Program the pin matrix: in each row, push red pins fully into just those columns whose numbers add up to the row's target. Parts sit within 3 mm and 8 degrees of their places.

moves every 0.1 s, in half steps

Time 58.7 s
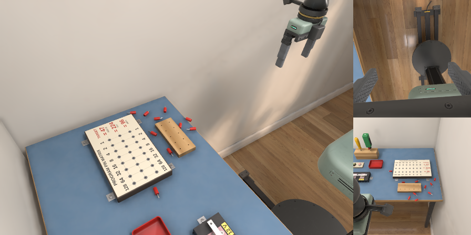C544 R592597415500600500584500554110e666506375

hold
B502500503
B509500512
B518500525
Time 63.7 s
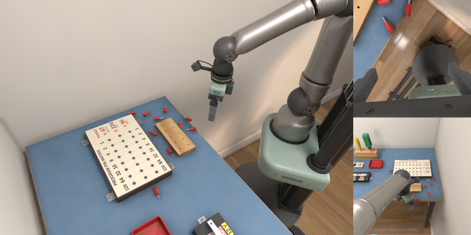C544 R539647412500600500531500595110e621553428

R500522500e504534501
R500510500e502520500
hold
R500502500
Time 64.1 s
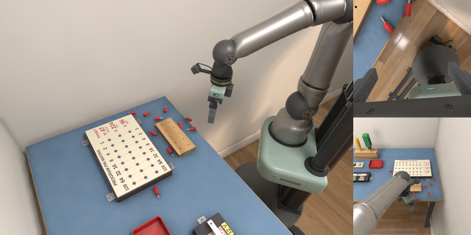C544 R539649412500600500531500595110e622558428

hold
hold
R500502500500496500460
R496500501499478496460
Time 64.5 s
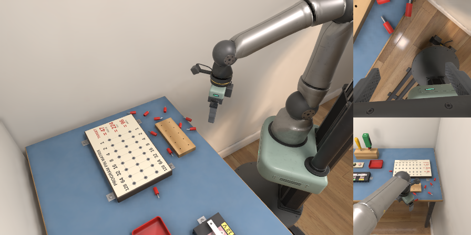C544 R539649412500600500528500596086e622558428

R489500504498460489460
R483500505499444485460
R482502507499432484464
R480502506502422482500
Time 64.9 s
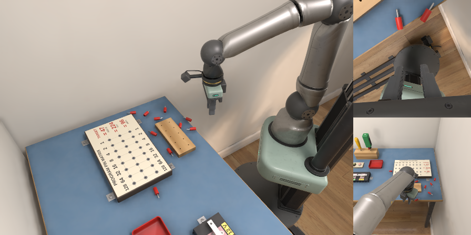C544 R535649414512599502483500598025e613559428

R478502508506416481500
R478500508510414482500
R478500508511414484500
R478502506515414485500
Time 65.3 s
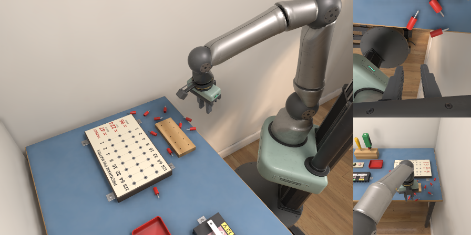C544 R530649415518596520426500567025e602561426

R478502508517414487500
R478502508518416491500
R478502508520414494500
R478504506521414498500
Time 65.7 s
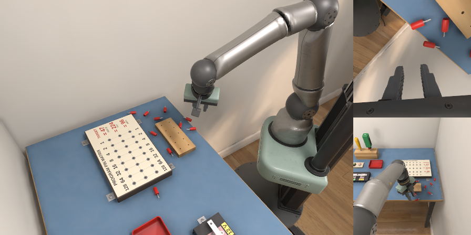C544 R525650417504591542400500508025e600562424

R478504508522414502500
R480504510522414504500
R478506508519414506500
R478510508518414510500
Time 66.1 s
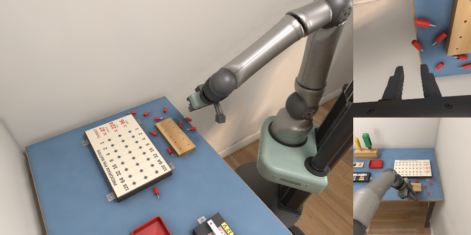C544 R520651418470583547416500446025e609560424

R478518508516418513500
R482536507512436513500
R489550504506456509500
R496538499503476505500
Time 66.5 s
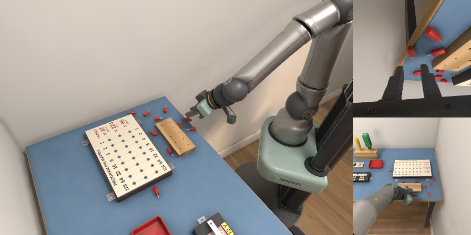C544 R517660419446577534447500415025e615559426

R500516500
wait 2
R500500500
hold
R500502500
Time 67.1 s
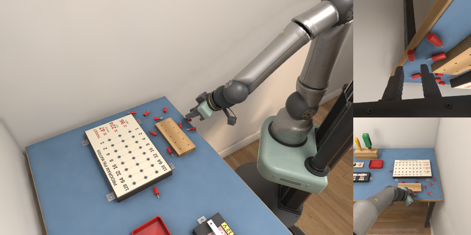C544 R517661419445576534448500415025e615559426

R500516500
R500528500
R500530500
R500524500498500500500
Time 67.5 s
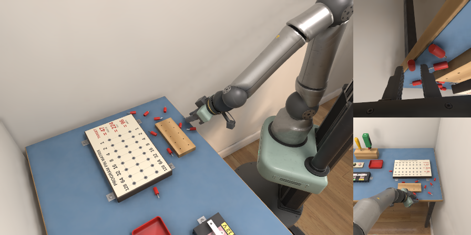C544 R517666419445576534448500415025e611559425

R500514500
R500506500
hold
R500500500500500500474
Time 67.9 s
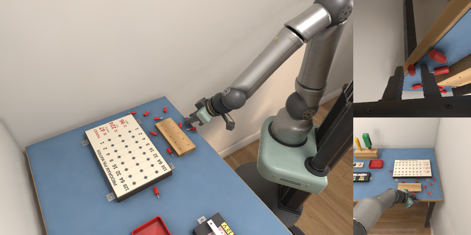C544 R517667419445577533448500415025e610560425

hold
hold
hold
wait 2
R496456497498502498500
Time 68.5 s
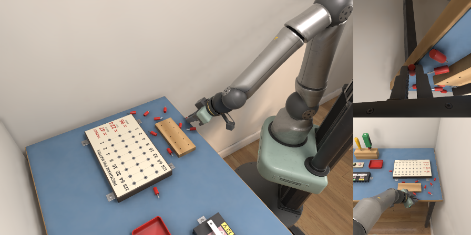C544 R517666419446577533448500415010e610560425

R492416490495506493500
R481416472486516479500
R465438452475526464500
R456458436464532458500
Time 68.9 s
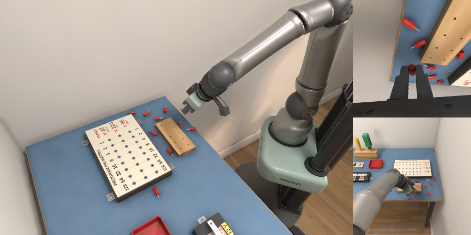C544 R512649412466590528436500424010e611559426

R454474427458536457500
R452486425454538456500
R450492426449540459500
R450496426444540464500
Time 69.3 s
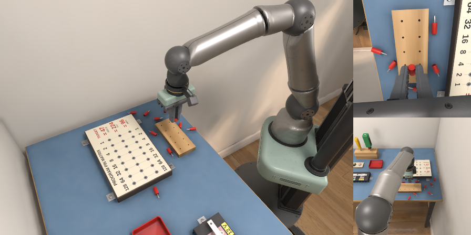C544 R501646395501600498416500446010e587567425

R450498426443540470500
R449500428442540474500
R449502428439540477500
R449506428436540483500
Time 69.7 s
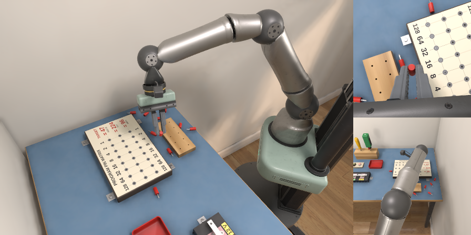C544 R490646379513587453404500472010e570577430

R449510428437542487500
R457526440449536491500
R468544457462526496500
R484538476478516498500
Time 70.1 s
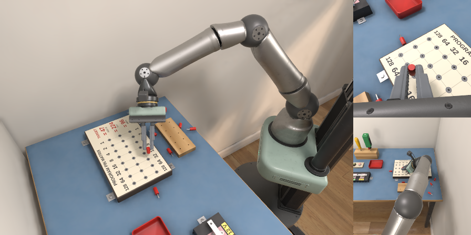C544 R482652367505565424400500494010e562584437

R495522493
R500508498
R500504498500500500500
hold
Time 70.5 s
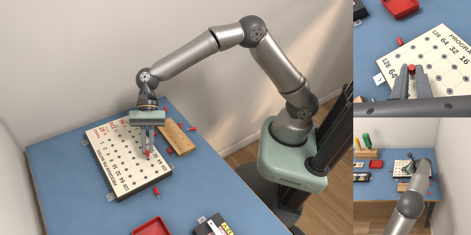C544 R482654367503564423400500496010e561585438

hold
R502506502
R502510502
R500516502
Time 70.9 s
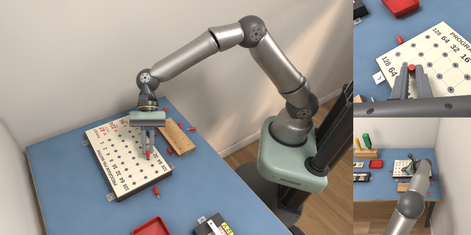C544 R482655367504564423400500496010e561585438

R500520500
R500528500
R500534500
R500530500
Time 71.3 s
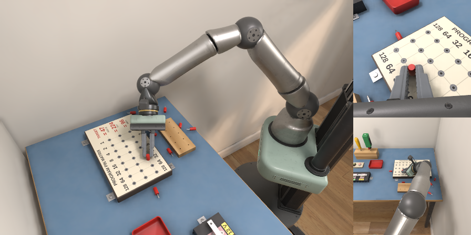C544 R482659367503563422400500496010e559587439

hold
R500512500
R500502500
R500498500
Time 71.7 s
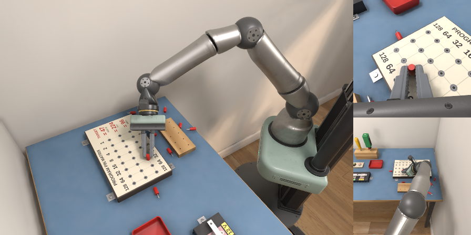C544 R482659367503563423400500496010e559587439

hold
hold
R500498502500500500510
R500498502500500500508
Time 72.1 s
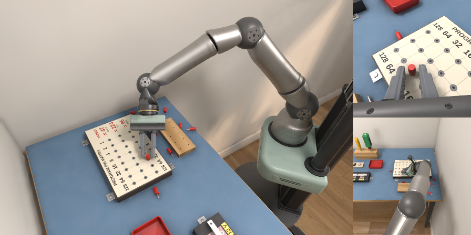C544 R482659367503564423400500496019e560586439

hold
hold
R500480500
R502442500
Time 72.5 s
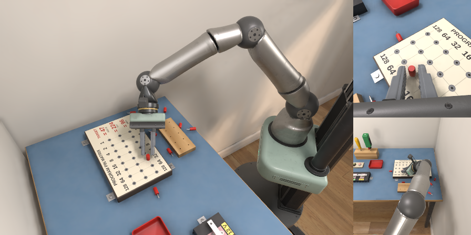C544 R482656367504564423400501496018e560586439

R514424519512502502500
R532434554528506502500
R545456577541508500500
R551478588549510498500
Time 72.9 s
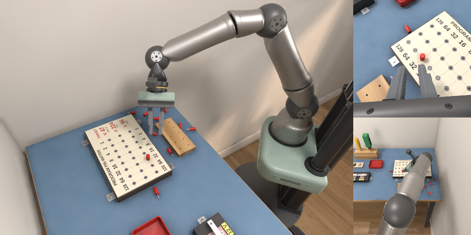C544 R489643380499580440400500501018e573575436

R556494593551510498500
R556500595552510496500
R556506595552510496500
R556512593552510494500
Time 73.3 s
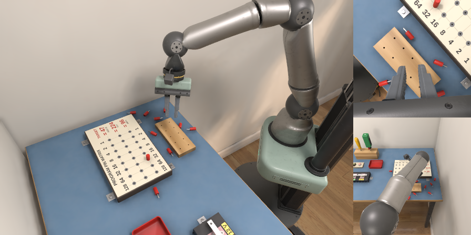C544 R502643400497596474400500509018e588566432

R551530588548510494500
R542556574542508494500
R529574549529506496500
R514580523
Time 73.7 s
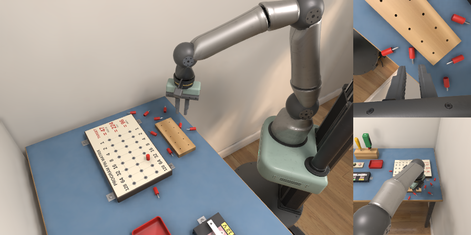C544 R509655414500600499401500514018e593564430

R503564505
R500532500
R500510500
R500504500
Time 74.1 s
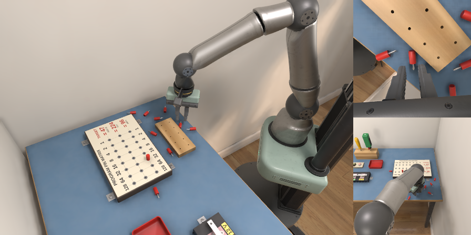C544 R510662414500600500401500514018e590565430

hold
hold
hold
R500504500500498500500
R500510498
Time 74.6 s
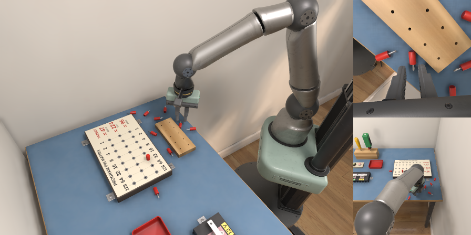C544 R510663414500600500401500513018e590565430

R500518498
R500524500
R500524502
R500520500
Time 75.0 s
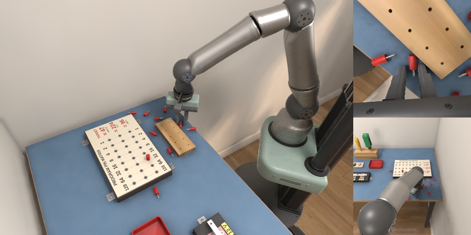C544 R510668414500600500401500513018e588566430

R500512500
R500504500
hold
R500500500500500500482
hold
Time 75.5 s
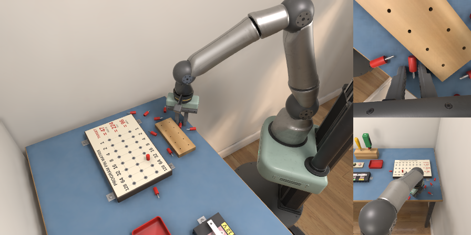C544 R510669414500600500401500513011e588566430

hold
hold
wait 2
R500458498
R504418491500496500500
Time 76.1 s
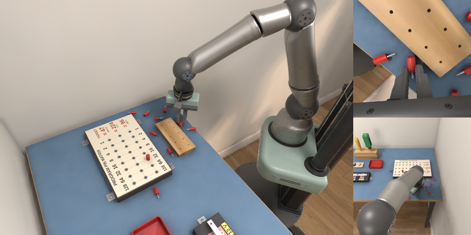C544 R510662414500600500401500513010e589566430

R519404469500488500500
R532416443500478498500
R546442418500468500500
R553474403500462500500
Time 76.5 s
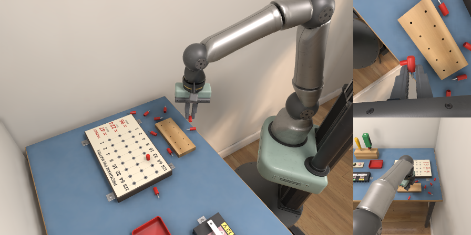C544 R518647399499600500400499494010e599562427

R558498398500460500500
R557516400500462500500
R549546412500466500500
R536574432500474498500
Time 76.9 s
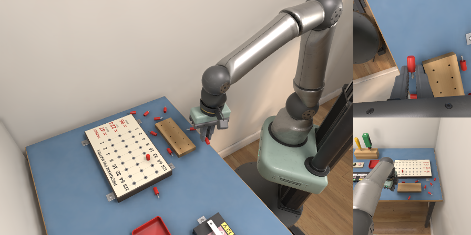C544 R529654379500600501406500467010e602561423

R523586460498484498500
R509580486
R500554498
R498524500
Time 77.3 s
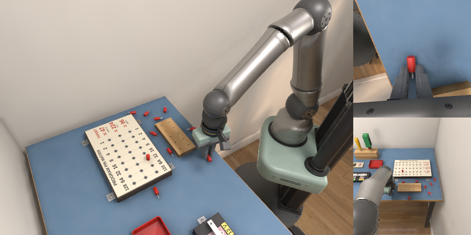C544 R531668376501600500407500463010e595564421

R500506500
hold
hold
hold
R500500500500500500512
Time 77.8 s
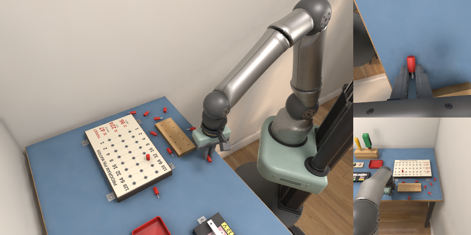C544 R531669376500600500407500463010e595564421

hold
hold
hold
R502498498515500505500
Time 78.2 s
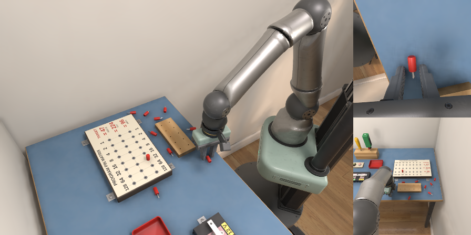C544 R531669376500600501407500463022e595564421

R503494495541500517500
R504492491558500524500
R504492491564500525500
R502494490564500525500
